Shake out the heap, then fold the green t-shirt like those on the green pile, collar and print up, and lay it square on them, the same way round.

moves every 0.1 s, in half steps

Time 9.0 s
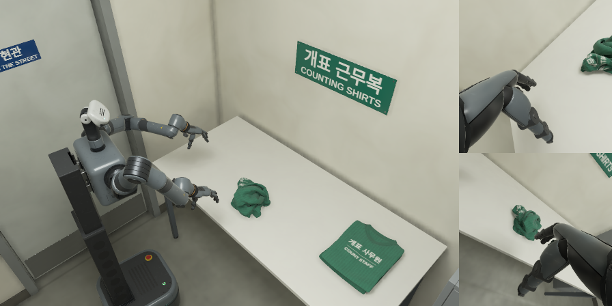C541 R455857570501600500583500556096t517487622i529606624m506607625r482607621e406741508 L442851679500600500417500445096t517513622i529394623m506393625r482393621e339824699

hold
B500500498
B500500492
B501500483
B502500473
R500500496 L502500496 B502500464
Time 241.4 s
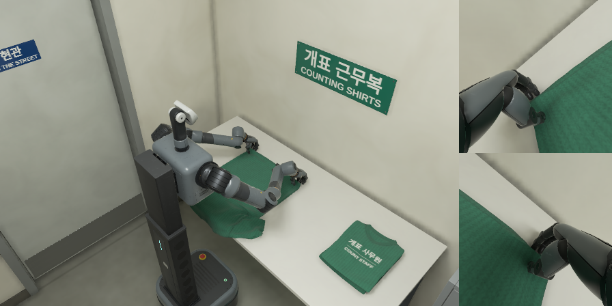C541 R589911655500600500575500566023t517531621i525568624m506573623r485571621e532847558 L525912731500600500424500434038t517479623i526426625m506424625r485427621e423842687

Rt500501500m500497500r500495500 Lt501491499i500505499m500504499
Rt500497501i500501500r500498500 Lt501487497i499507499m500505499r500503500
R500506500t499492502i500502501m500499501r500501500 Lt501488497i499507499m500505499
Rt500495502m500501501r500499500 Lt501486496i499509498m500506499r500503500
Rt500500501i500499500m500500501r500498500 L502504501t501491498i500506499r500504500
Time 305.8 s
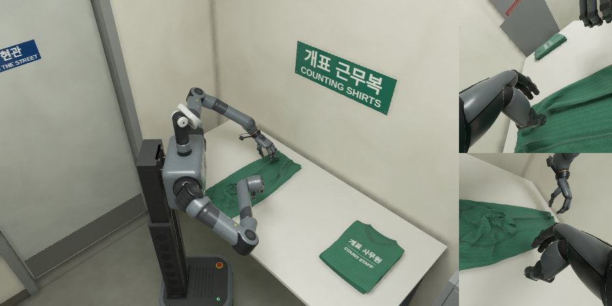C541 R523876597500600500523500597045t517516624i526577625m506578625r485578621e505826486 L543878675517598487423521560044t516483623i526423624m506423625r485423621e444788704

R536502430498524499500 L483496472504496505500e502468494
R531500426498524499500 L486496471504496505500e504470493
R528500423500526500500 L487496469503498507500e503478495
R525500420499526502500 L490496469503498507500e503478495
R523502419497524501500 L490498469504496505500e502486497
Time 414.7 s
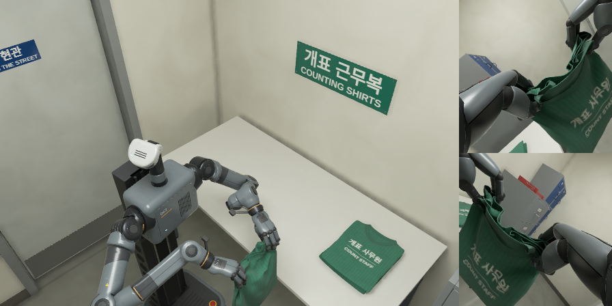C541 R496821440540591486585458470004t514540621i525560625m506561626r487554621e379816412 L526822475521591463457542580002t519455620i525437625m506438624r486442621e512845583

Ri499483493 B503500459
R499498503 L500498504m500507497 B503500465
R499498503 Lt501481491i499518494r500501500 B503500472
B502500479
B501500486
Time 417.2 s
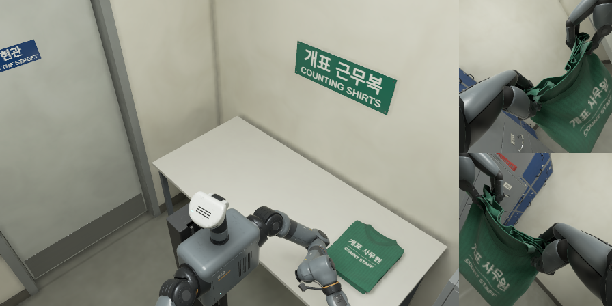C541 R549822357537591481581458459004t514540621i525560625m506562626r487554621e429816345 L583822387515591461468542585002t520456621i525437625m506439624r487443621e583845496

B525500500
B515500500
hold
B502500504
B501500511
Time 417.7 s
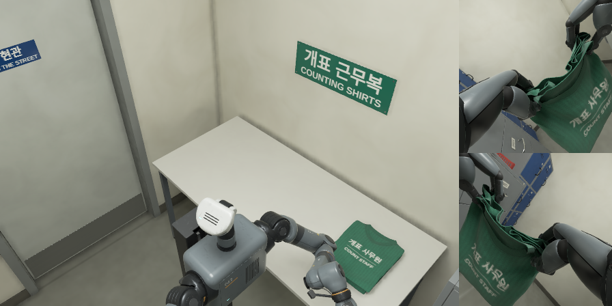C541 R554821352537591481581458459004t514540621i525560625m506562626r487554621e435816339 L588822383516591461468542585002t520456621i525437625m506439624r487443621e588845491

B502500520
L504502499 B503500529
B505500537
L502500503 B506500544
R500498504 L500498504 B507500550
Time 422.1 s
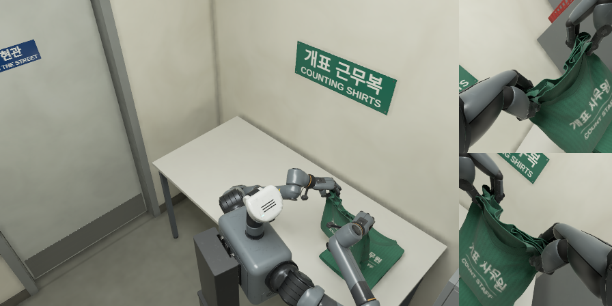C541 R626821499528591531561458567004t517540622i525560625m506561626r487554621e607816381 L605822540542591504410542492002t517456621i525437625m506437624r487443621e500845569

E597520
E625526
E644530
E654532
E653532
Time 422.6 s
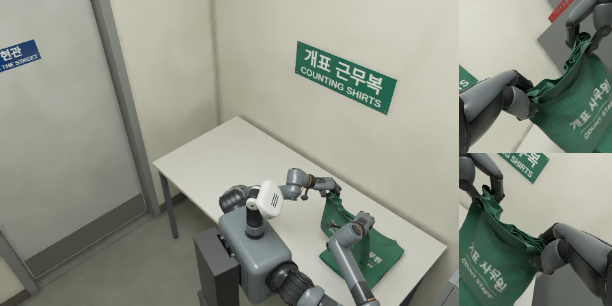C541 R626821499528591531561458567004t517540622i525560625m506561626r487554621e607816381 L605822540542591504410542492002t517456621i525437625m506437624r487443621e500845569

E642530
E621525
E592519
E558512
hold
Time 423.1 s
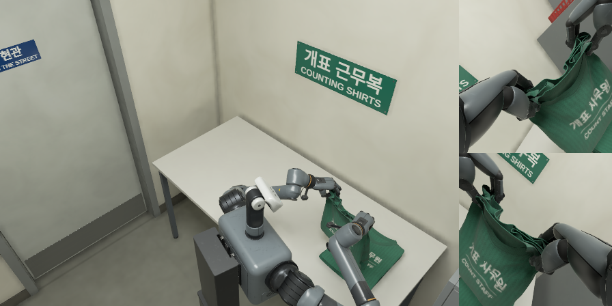C541 R626821499528591531561458567004t517540622i525560625m506561626r487554621e607816381 L605822540542591504410542492002t517456621i525437625m506437624r487443621e500845569

hold
hold
hold
hold
hold
R504500495 L501500494500498500500
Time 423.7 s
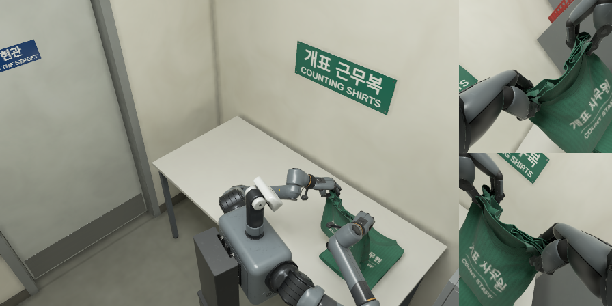C541 R626821499528591531561458567004t517540622i525560625m506561626r487554621e607816381 L605822540542591504410542491002t517456621i525437625m506437624r487443621e500845569

R510502492500498500500 L501500487
R517506486499496502500 L504500477499496502500
R522508479499496502500 L506502472499492502500
R526510477500494500500 L506504468501490503500
R529512476498494499500 L505508465501490503500
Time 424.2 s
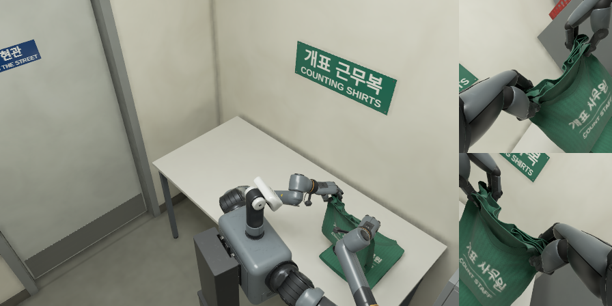C541 R631823495526591531558459570004t517540622i525560625m506561626r487554621e603814375 L606823533540592507410540486002t517456621i525437625m506437624r487443621e506845568

R527516475497494501500 L507510466499490502500
R526518477499494502500 L506512468499490502500
R522520479499494502500 L505512469499492502500
R520520480497494501500 L505514474499492502500
R518520480497494501500 L506516476499490502500
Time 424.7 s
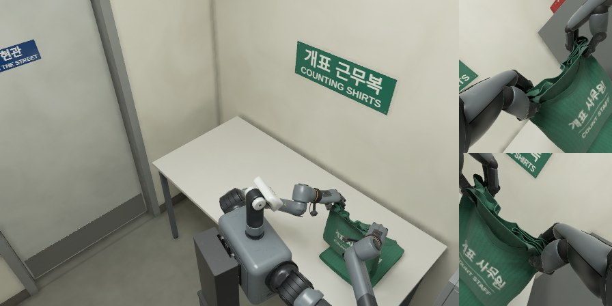C541 R638829489523592531555461574004t517540622i525560625m506561626r487554621e599811368 L608827525538592509411539477002t516456621i525437625m506437624r487443621e514846565

R514522482497494501500 L505516478499490502500
R512524483497494501500 L503518479500492504500
R511526485497496503500 L502520481499492506500
R508528486496496505500 L504522482498492505500
R506530487494496504500 L504526486498492505500
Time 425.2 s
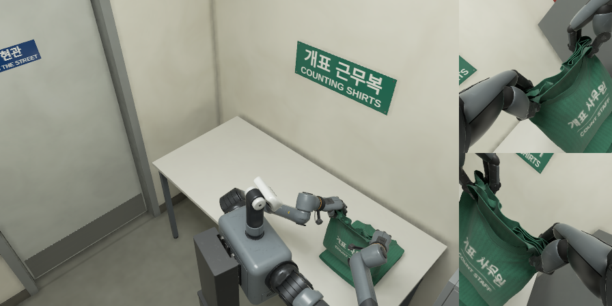C541 R640835485520594529553465577004t517540622i525560625m506561626r487554621e596809365 L609831521534594511411535470002t516456621i525437625m506437624r487443621e519848561

R503530488495496502500 L504528491498494505500
R500526489497498503500 L501524492498496505500
R500522491497498503500 L501520494500496504500
R500516496 L500514496
R499508497 L501506498499498502500
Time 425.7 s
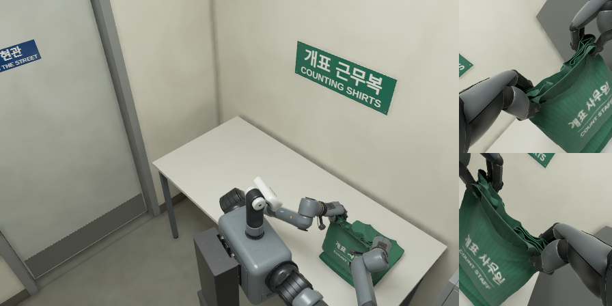C541 R641842483517595526552469580004t517540622i525560625m506561625r487554621e595809364 L609838519529595512411531466002t516456621i525438625m506437624r487443621e520849559

L500502500
hold
hold
R500498500
hold
R500498500
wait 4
R502502501 L500502500
R504508500497500501500 L501506498
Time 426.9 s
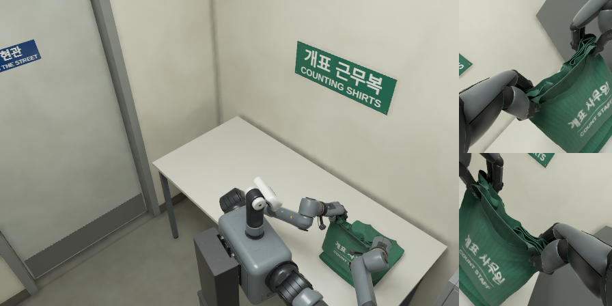C541 R641842483517595526552469580004t517540622i525560625m506561625r487554621e595809364 L609838519529595511411531466002t516456621i525438625m506437624r487443621e520849559

R508514501 L503512499499500502500
R509518504497500501500 L504514500e498498504
R512518508497500501500 L508514501499500502500
R515518511495500502500 L511514505498500504500
R518514514494500504500 L515512511498500505500
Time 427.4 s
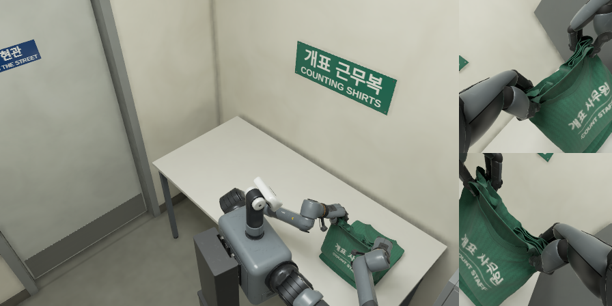C541 R644846484516596524552472580004t517540622i525560625m506561625r487554621e597812367 L611842519527596510411529465002t516456621i525438625m506437624r487443621e520849559

R519510517494500504500 L519510517498500505500
R520508518495500502500 L521508521498500505500
R520508518495500502500 L525508522498500505500
R519508517494500504500 L523510521498500505500
R517510516494498504500e519500526 L520512520498500505500
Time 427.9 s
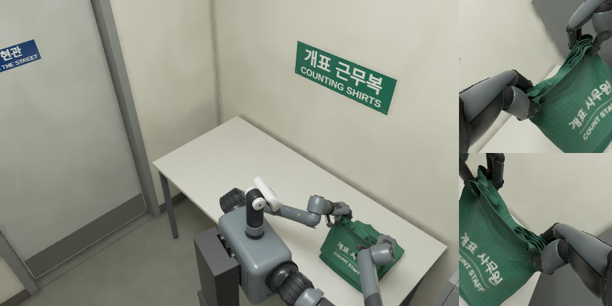C541 R649849489512598518553478582004t517540622i525560625m506561625r487554621e602815374 L617845524521597508409523465002t516456621i525438625m506437624r487443621e521848559

R515512515494500504500e516500523 L519514517498500505500
R515516515494500504500 L517516516497500507500
R516516514495500502500 L517518516497500507500
R516518514495500502500 L519518517498500505500
R514518513494500504500 L518518514498500505500
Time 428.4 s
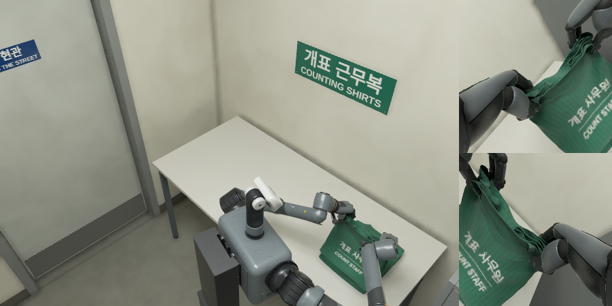C541 R653853493509599513554484583004t517540622i525560625m506561625r487554621e606816381 L622849528515599506408516464002t516456621i525438625m506438624r487443621e523848559

R514518513494500504500 L516520514498500505500
R514518513494500504500 L517520516498500505500
R514518513494500504500 L517518516498500505500
R513518515494500504500 L517518516499500506500
R516516514495500502500 L518518514499500506500
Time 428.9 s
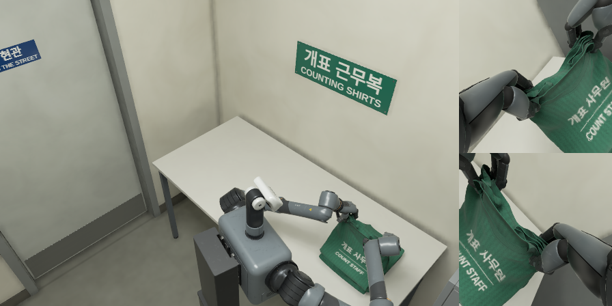C541 R657858496505600508554491583004t517540622i525560625m506561625r487554621e609818388 L627855532509600504407510464002t516456621i525438624m506438624r487443621e525847559

R516518514495500502500 L518520514498500505500
R516518514494500504500 L515520515498500505500
R513518515494500504500 L515520515497500507500
R513518515494500504500 L518518514497500507500
R514520513494502504500 L518520514498500505500
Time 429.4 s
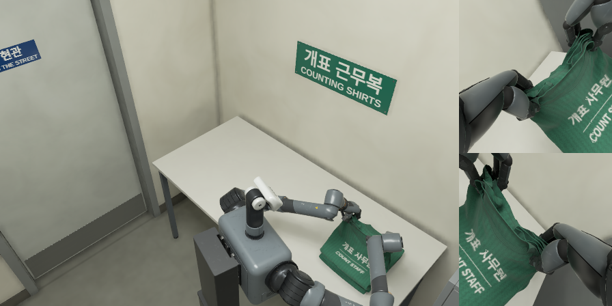C541 R661863499502600503555497584004t517540622i525560625m506561625r487554621e612819395 L631860536503600501407504464002t516456621i525438624m506438624r487443621e528846558

R514520513494502504500 L515520515498500505500
R514520513495500502500 L515520515498500505500
R514520513495500502500 L516520514498500505500
R512518512495500502500 L514518513498500505500
R511514509497500503500 L511516509498500505500
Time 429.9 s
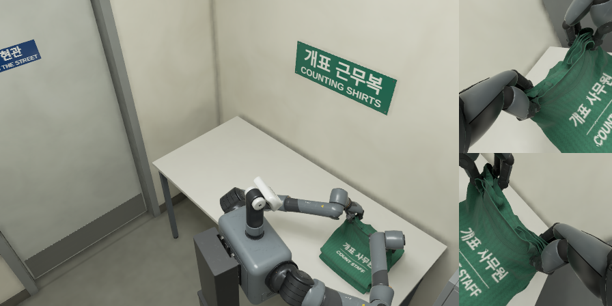C541 R665868503498600497555503583004t517540622i525560624m506561625r487554621e614821403 L635866540497600498407497464002t516456621i525438624m506438624r487443621e531844557

R507512508497500503500 L509512509
R505508504 L506508507501500503500
hold
R500500500 L500500500
hold
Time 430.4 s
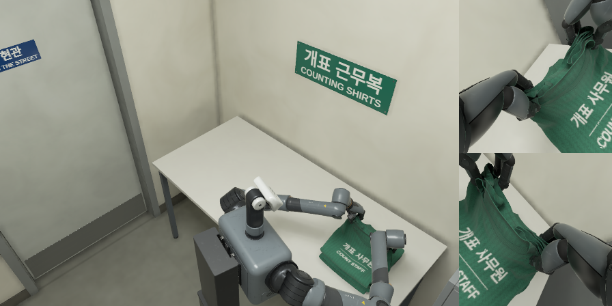C541 R667870504497600496555505583004t517540622i525559624m506561625r487554621e614821406 L637868541495600498407495464002t516456621i525438624m506438624r487443621e532844557

hold
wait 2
L496500498 B501500500
R497498497 L495500498e495498506 B502500500
R494500495 L493500497 B504500500
R490500493 L491498496 B505500500
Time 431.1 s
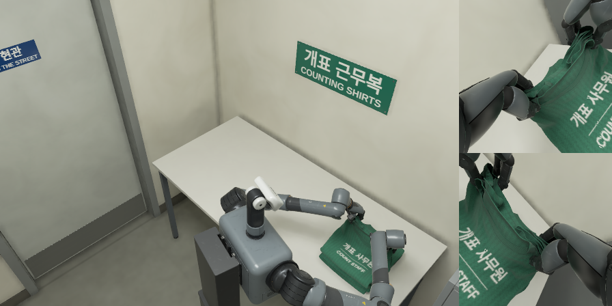C541 R667870504497600496556505583004t517540622i525559624m506561625r487554621e614821405 L637868541495600498407495464002t516456621i525438624m506438624r487443621e532844558

R487500494 L487500494 B507500500
R484500493 L485500493 B509500500
R483500490 L482500492 B510500500
R483500490 L480500491 B511500500
R479498488 L478500490 B512500500
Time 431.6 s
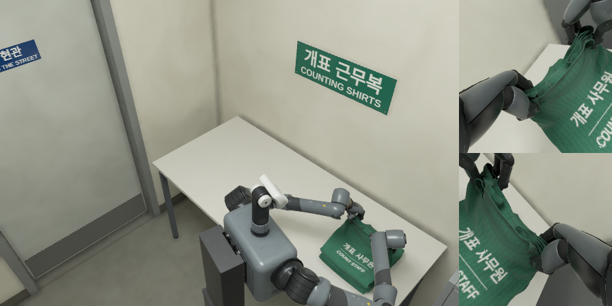C541 R667870504497600496555505583004t517540622i525559624m506561625r487554621e618822403 L637867541495600498407495464002t516456621i525438624m506438624r487443621e533845561

R477500488 L477500488 B513500500
R475500487 L473500486 B514500500
R473498488 L473498486 B515500500
R472500485e496492479 L471500487 B516500500
R472500485 L472500485 B516500500
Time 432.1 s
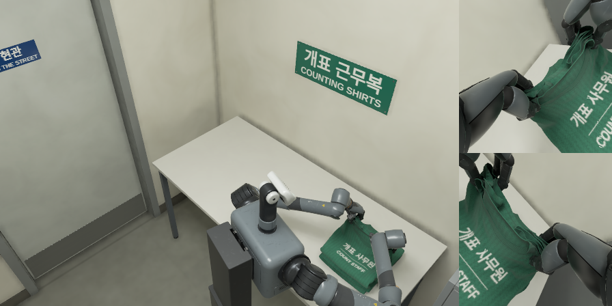C541 R666870504497600496555505583004t517540622i525559624m506561625r487554621e623821401 L636868541495600499407495464002t516456621i525438624m506438624r487443621e535848564

R472498485 L470500484 B517500500
R470500484 L470500484 B517500500
R471500482 L470500484 B517500500
R472500485 L470500484 B517500500
R472498485 L472498485 B516500500
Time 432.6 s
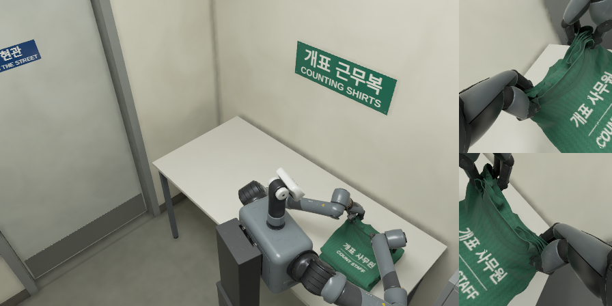C541 R667870504497600496555505583004t517540622i525559624m506561625r487554621e629821399 L637868541496600498407495464002t516456621i525438624m506438624r487443621e538851568

R472498485 L471500487 B516500500
R472500485 L471500487 B515500500
R473500486 L473500486 B515500500
R474498489 L475498487e487502505 B514500500
R477500488 L477500488 B513500500
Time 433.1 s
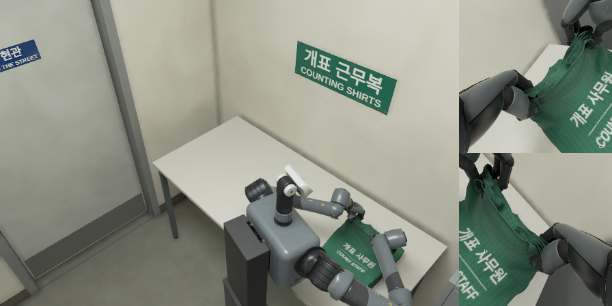C541 R666870504497600496555505583004t517540622i525559624m506561625r487554621e634821398 L637868541495600498407495464002t516456621i525438624m506438624r487443621e541852572

R481500489 L478500490 B512500500
R480498491 L481498489 B511500500
R483498490 L484498491 B509500500
R486500492 L485500493 B507500500
R490500493 L487500494 B506500500
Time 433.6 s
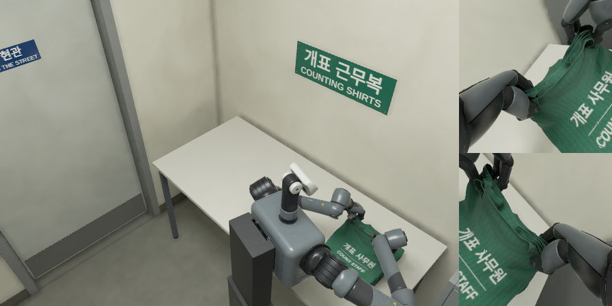C541 R667870504497600496555505583004t517540622i525560624m506561625r487554621e637820397 L637868541495600498407495464002t516456621i525438624m506438624r487443621e543853575

R491500496 L489500495 B505500500
R493500497 B504500500
L498500499
L498498499
hold
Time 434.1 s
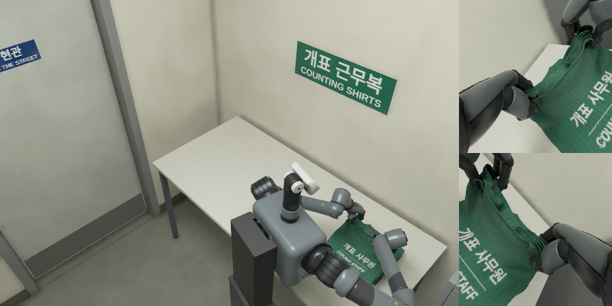C541 R667871504497600496555505583004t517540622i525559624m506561625r487554621e638820397 L637868541495600498407495464002t516456621i525438624m506438624r487443621e543854575

hold
hold
hold
R503504503 L503504503499500502500
R506506507497500501500 L506506505498500504500
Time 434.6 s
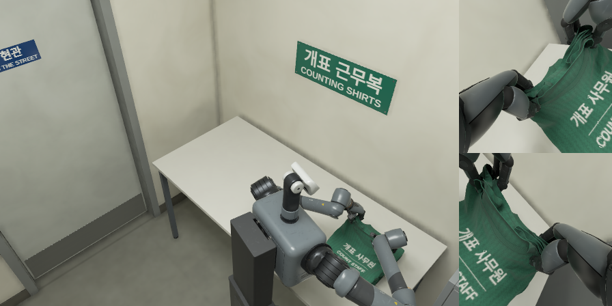C541 R667871505497600495555506583004t517540622i525559624m506561625r487554621e638820397 L637868541494600498407494464002t516456621i525438624m506438624r487443621e543854575

R509510509494500504500 L509510509498500505500
R512514512493500506500 L514514513498500505500
R515518516493500506500 L517520516497500507500
R516520518493500506500 L518522519496500509500
R519520517491502505500 L518524519498500510500m500508497
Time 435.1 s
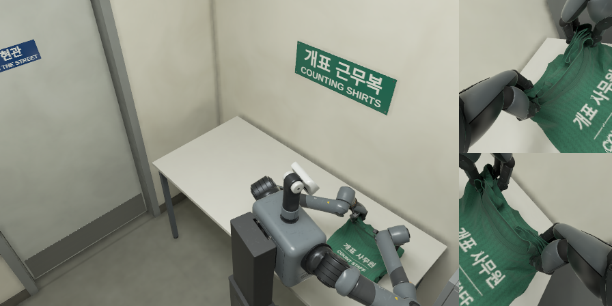C541 R671875508492599489555514582004t517540622i525559624m506561625r487554621e641822404 L641873545487599495407486465002t516456621i525438624m506438624r487443621e546853575

R519520517491502505500 L520522520499500508500
R517520516491500505500 L519522517497500507500
R517522516491500505500 L519524517496498509500
R517522516493500506500 L519524517496500509500
R517522516493500506500 L519524517496500509500
